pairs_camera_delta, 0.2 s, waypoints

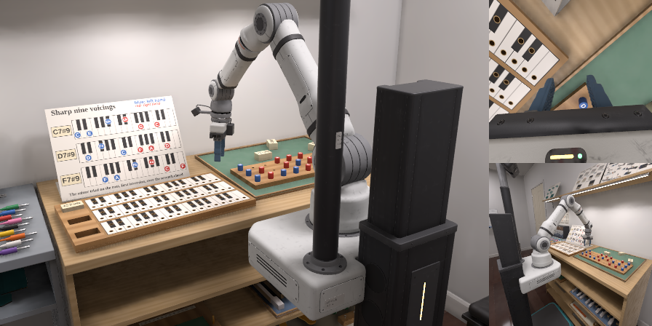R -85 -26 1617, -5 94 33, 17 -31 93, 50. Base. Camera 586, -2 -94 -33

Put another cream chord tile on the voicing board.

position x=+83 y=-21 z=+55 rotation rx=+0.1 ry=+9.3 rz=+1.8 | base forward=+0 left=+0 turn_left=+0.0
